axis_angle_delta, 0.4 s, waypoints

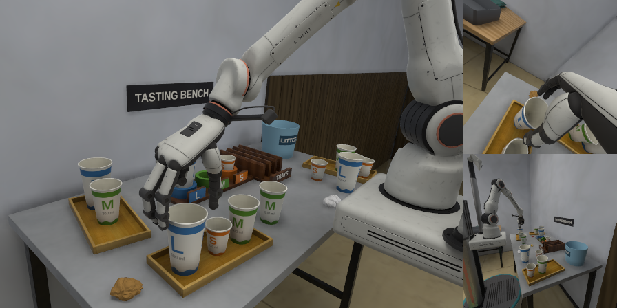R 397 427 950, 0 0 -100, 15 99 0, 107, tips 21 1 177, 34 130 178, 8 130 178, -14 57 94, -30 56 85. Base. Camera -40 828 1271, 61 -73 -31, -75 -65 7

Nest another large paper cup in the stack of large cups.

position: 0.0 0.0 -0.3; rotation: 0.37 -0.92 0.13 0.2; gripper: 8.2; thumb: 0.0 1.4 0.0; index: 0.0 -1.0 0.0; middle: 0.0 -1.3 0.0; ring: 0.0 0.0 0.0; little: 0.0 0.0 0.0
base: 0.0 0.0 0.0
